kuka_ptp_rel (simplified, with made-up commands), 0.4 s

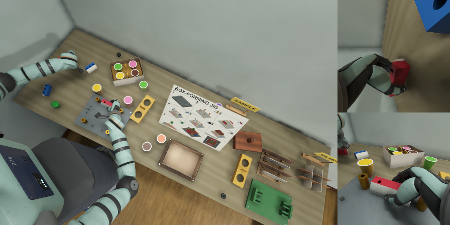R joints 46 9 -64 79 41 -41 78, 413 177 39, -24 59 -77, 93 37 -1, 24, tips 12 22 104, 18 58 105, 4 59 105. L joints 13 50 -16 82 32 -100 76, 395 585 17, -41 43 -80, -73 -68 1, 41, tips 12 -12 105, 18 -66 105, 3 -66 105. Torso joints 289. Base. Camera 376 -224 964, 28 16 -95, 75 -65 11

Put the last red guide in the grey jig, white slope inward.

R: PTP_REL {A1 -0.16, A2 -0.11, A3 -0.20, A4 -0.79, A5 -0.11, A6 0.89, A7 -0.59}
R: GRIP(9.5)
L: PTP_REL {A1 -0.05, A2 0.01, A3 -0.03, A4 -0.09, A5 -0.08, A6 0.18, A7 -0.03}
L: GRIP(41.5)
